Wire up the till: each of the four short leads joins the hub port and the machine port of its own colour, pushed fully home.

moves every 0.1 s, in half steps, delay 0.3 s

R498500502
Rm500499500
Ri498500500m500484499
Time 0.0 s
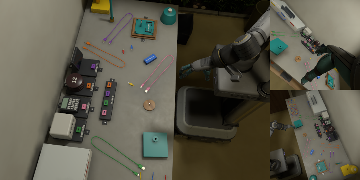C564 R562685354500600500401500511081t513490603i518589604m503590605e642643411

Ri496500500m500463488
Ri496500500m501453468
Ri497500500m502464463
Rm501483473
Rm501496488
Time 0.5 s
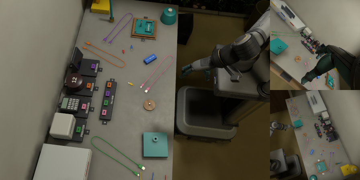C564 R562686354500600500401500511074t513490603i515589604m503563600e642643411

Rm500498494
Rm500500495
Rm500500497 B502503500
B506511500
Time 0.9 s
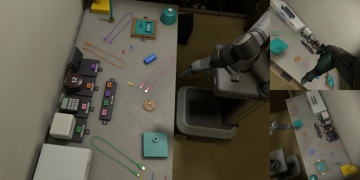C564 R562686354500600500401500511061t513490603i513589604m505537566e642643411

R498500500 B513522500
B520533500
B525543500
B529550499
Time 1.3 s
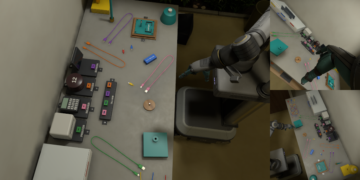C564 R561685352500600500401500511061t513489603i513589604m505537563e641643410

B532554499
B533556500
B533556500
B531554500
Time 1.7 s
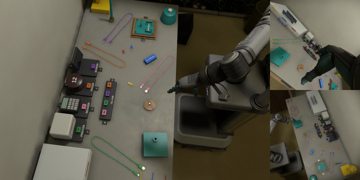C564 R548685334500600500401500511061t513489603i513589604m505537563e629643394

B528549499
B524541499
B519532500
B513522500
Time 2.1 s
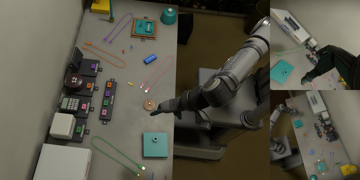C564 R531686312500600500401500511061t513489603i513589604m505537563e613643373

hold
hold
hold
hold
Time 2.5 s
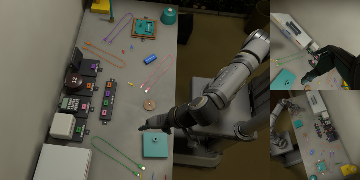C564 R522686301500600500401500512061t513489603i513589604m505537563e603643360

hold
hold
hold
R494492495500486500500t500502500i500499500
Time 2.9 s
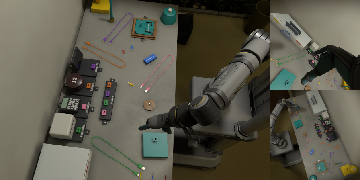C564 R523685302500600500401500512061t513489603i513589604m505537563e603643359

R485490487500470500500t500507501i500494501
R462500479500456500500t500510499i500489496
R440522475500448500500t500512494i500485489
R414554479500444500500t500513487i500487487
R398580483496442498500t500510488i500490491
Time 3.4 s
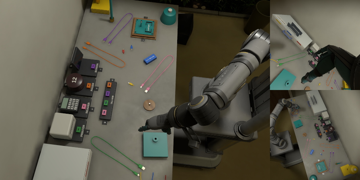C564 R523685301500600500400500509059t513491604i513588604m505537563e603643359

R399604475484442495500t500510492i500490496
R408616460467446489500t501510497i501490499
R424628452456450484500t501510499i502488500
R435638449450452478500t501511499i501495500
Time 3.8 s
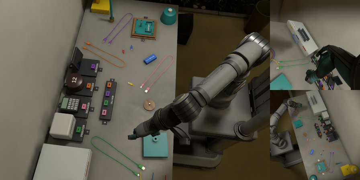C564 R512691297501600501403501477032t513508594i513568593m505537563e597644355

R450646456449454472500i501495500
R465652461449452468500i500496500
R489654469449452464500t500501500i500498499
R512650477451452462500t500501498i501491496m500500498
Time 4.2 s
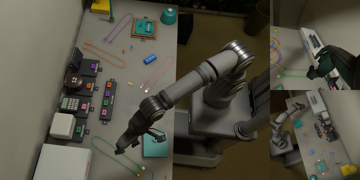C564 R500710289511598485413502450015t514519591i515556592m505537563e582649351

R531638485454456460500t500498500i500499500m500500499
R540626493463458461500t500501500i500499500
R536608497471466468500t501510497i501493497m500500499
R524590498480476476500t500501501i499502501m500500501
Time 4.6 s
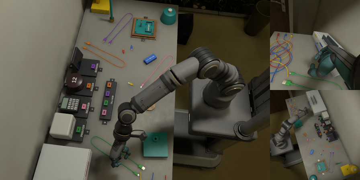C564 R497734283535588468429502429008t514524590i515552591m505537562e560663355

R514562501489486485500t500500501i499503502
hold
hold
Ri500501500
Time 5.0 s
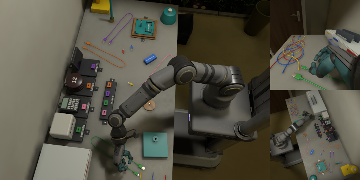C564 R503751282557574463445500417000t515529589i516547589m505536561e548681358

hold
hold
hold
hold
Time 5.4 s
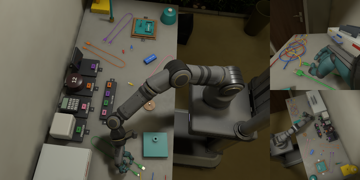C564 R504756282560571463447500415006t514526591i515553592m505536562e546686358

hold
hold
hold
R498496502
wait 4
R520504504t500494500i499505499
R539508507i499506500
R553512509
R557516511
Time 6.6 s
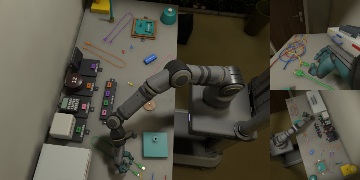C564 R504755282560571463447500415006t514526591i515553592m505536562e546686357

R555522511
R551528508
R535532507500498500500
R520530504
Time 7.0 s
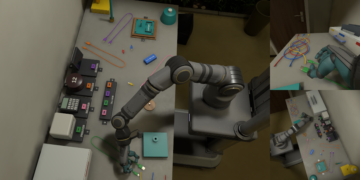C564 R510757283560571463447500415015t514520591i514559592m505536562e547682360

R511522509
R511510513
R514504521
R516500523
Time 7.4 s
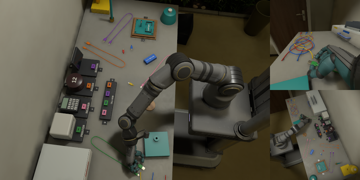C564 R516761283560571463448500415015t514520591i514559592m505536562e548681363

R512500519
hold
hold
hold
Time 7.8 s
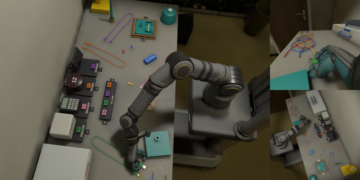C564 R518763286560571463448500415015t514520591i514559592m505536562e548681364

hold
R500498502
R500496502t500503500i500497500
R500486502t500505500i500495500
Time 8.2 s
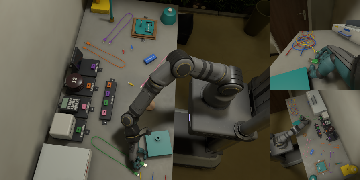C564 R519763287560571463448500415015t514520591i514559592m505536562e548680365

R496476500i500495500
R479472492500502500500i500496500
R460472483i500498500
R446476477500504500500t500499500
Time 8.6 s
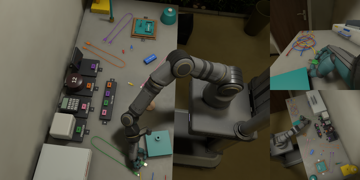C564 R519763287560571463448500415012t514522591i514557592m505536562e548680365

R437478473t500502498i501495497m500500499
R435478471498504500500t501500500i500499500m500500501
R437480473t500502499i500497499m500500499
R456484480t500500501i500502501m500500501
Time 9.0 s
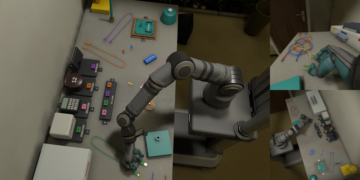C564 R513759285560571463447500415008t514525591i515553592m505536562e548680363

R475490490
hold
hold
hold
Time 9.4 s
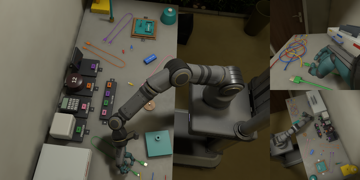C564 R505756281560570462446500416005t515526590i515551591m505536562e546685358

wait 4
R511504493
R523510486502502500500
R532516479
R534520479
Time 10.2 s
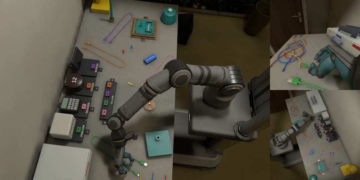C564 R504756280559571461446500416006t515526591i515553592m505536563e546686358

R532526481
R529530485
R519530490
R512526495
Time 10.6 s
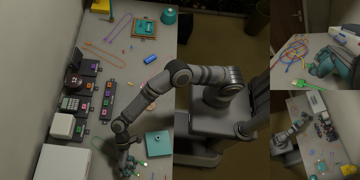C564 R508758278559571461445500416006t515526591i515553592m505536563e547685357

R504520500
R502516502
R500510502
hold
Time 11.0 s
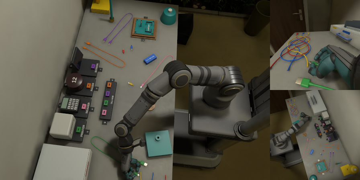C564 R511763275559571461445501416006t515526591i515553592m505536563e546686357

hold
hold
hold
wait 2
Rt500505500i500495500
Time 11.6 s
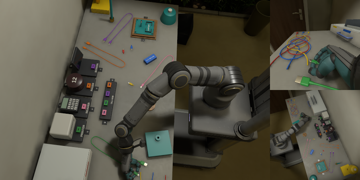C564 R511764275559571461445500416006t515526591i515553592m505536562e546687357

hold
Ri500495500
Rt500501498i500497498
Rt501508495i502491494m500500498
Rt502515491i503485490m500500497
Rt502517490i503484489
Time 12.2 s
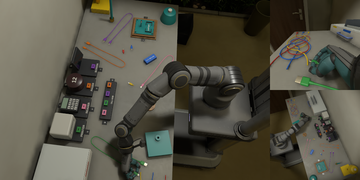C564 R511764275559571461445500416001t515529591i515550592m505536562e546687357

Rt502516491i503484491m500500497
Rt501512494i502488494
Rt501508496i501492496m500500497
Rt501510495i502490494
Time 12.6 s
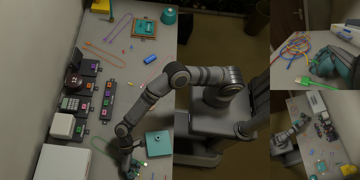C564 R511765275559571462445500416001t515530590i516549591m505536559e546687357

Rt501512494i502488493m500500497
Rt502514492i503487491
R500486502m500500498
R498462502i500486491m500501498
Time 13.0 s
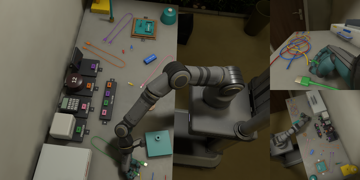C564 R512764275559571461445500416001t515529590i515549592m505536556e546687357

R497426506502498504500i502487492
R491390513507494511500t501509495i502491495
R486364523512488521500t500508496i501492496m500501499
R477352538519484531500t501510494i502490494
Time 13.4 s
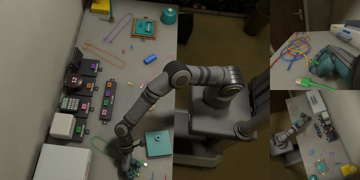C564 R511762275559571462445501417001t515529590i515549592m505537553e546686357

R468352553523480538500t501512493i502489493
R459358564528476544500t501514492i503487492
R448368573530472548500t501515491i502485490
R437382582530470550500t502517490i500484489
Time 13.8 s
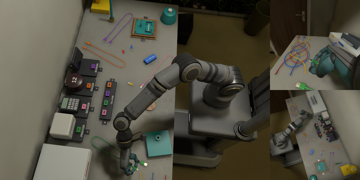C564 R509742279552580470450500413002t515529590i515549592m505538552e552674357

R423400587533468553500t503518489i503483488
R412420592533466555500
R400444595533466559500
R390470594533466559500
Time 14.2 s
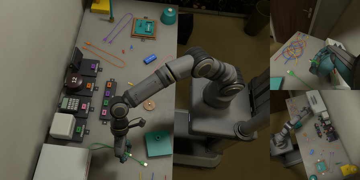C564 R500723291533594489463503407001t514530590i516549592m505538552e559664357

R383496590533468559500
R379520583531470560500
R376542573529472560500
R377562563525474560500
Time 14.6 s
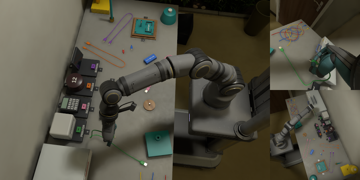C564 R483715306502600510478510403002t515530591i515549592m505538552e558665356

R378578551521476558500
R381592538517478555500
R392602527514482551500
R409606520512484549500
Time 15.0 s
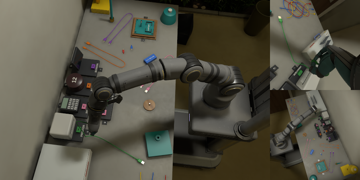C564 R463721317470593522488519403002t515530591i515549592m505538552e553673356

R433602514507488540500
R455592512504492528500
R475574508
R488546503t503516490i504485489
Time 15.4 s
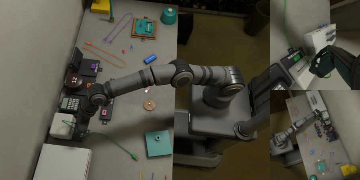C564 R446736322444579525492525403002t515530591i515549592m505538552e547683356

Rt502513493i503487493
Rt501509495i502491495
hold
hold
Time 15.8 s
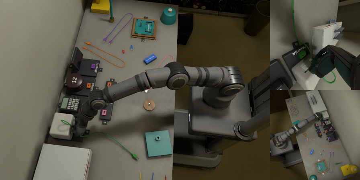C564 R441746323437574524492525404001t516530591i515548591m505538552e545689357

hold
hold
hold
hold
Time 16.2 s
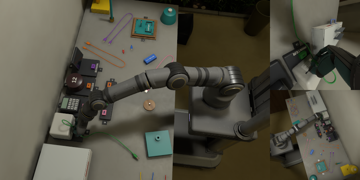C564 R441747322437573524492525404002t516529591i516548592m505538552e545690357

hold
hold
hold
R502510500498496500500
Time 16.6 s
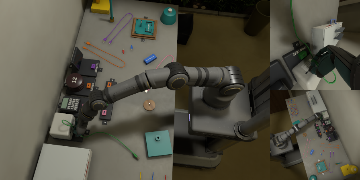C564 R441747322437573524492525404002t516529590i516548592m505538552e545690357

R502520500498492502500
R504530500498488502500
R504530498498486502500
R504522498498490502500
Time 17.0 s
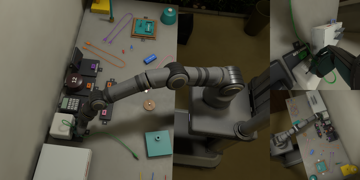C564 R441747322436573524493525403002t516529590i516548592m505538552e545690357

hold
R502504502
hold
hold
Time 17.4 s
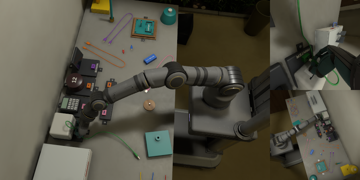C564 R442752322434573519499524403002t516529590i516548592m505538552e544692359

hold
hold
hold
hold
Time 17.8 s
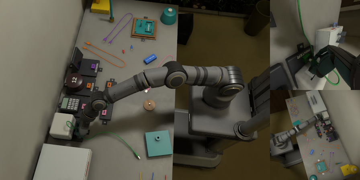C564 R442752322434573518499524403002t516529590i516548592m505538552e544692360

hold
hold
hold
hold
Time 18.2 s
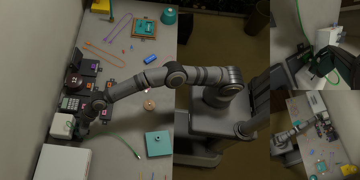C564 R442752322434573518499524403002t516529590i516548592m505538552e544692360

hold
hold
hold
R500502500500502498500
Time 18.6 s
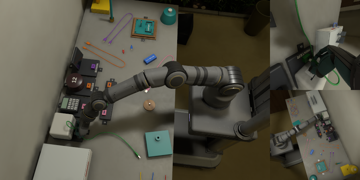C564 R442752322434573518499524403002t516529590i516548592m505538552e544692360

R500506500502504496500
R500508500501504494500
R500506502502502496500
R498504502
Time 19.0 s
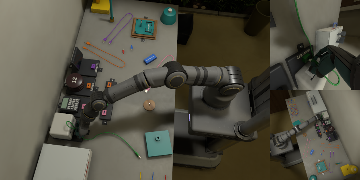C564 R442752322434573519499524403002t516529590i516548592m505538552e544692360

hold
R498500500500500504500
R498500500501498508500
R500500500501498516500
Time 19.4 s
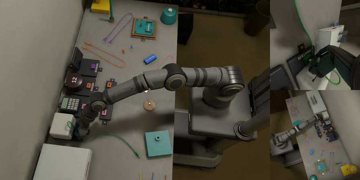C564 R442754322436574520498525403002t516529590i516548592m505538552e544694358

R504500500502496522500
R504500500500498524500
R506500499496498522500
R506502501482500520500
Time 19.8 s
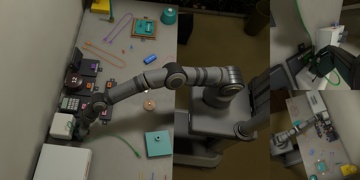C564 R442754321432571520498525403002t515529590i516548592m505538552e544693359

R506504505468500519500
R507506509456500520500t501511495i501490495
R507504511452500522500t502513494i502488494
R503498510462500519500t503514493i502486492
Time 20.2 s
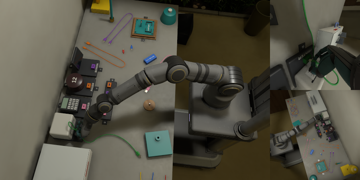C564 R442754321424563517496521402002t515529590i516548592m505538552e545688364

Rt504516492i503485490
Rt504517490i504483488
Rt504519488i504482486
Rt503516492i503485490
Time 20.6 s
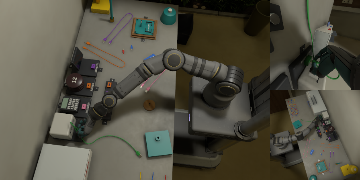C564 R443754322418557503495498400001t513529590i515548592m505538552e545696380

Rt503516491
Rt502512494i502488493
Rt502509495i502490494
hold
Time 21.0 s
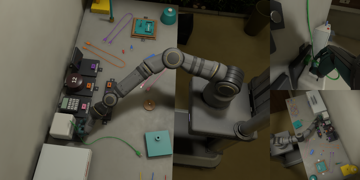C564 R443754322417556502495495400001t514530590i515548592m505538552e545699384

Rt502511495i500488493
Rt502510495i502490494
R500500502
hold
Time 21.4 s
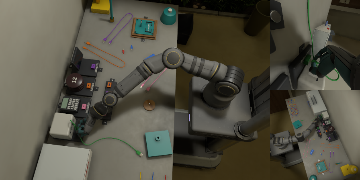C564 R443754322417556502495495400002t514529590i515548592m505538552e545699384

Rt501511495i499489494
Rt502513493i499488492
Rt502514492i500486491
Rt502513493i502487492
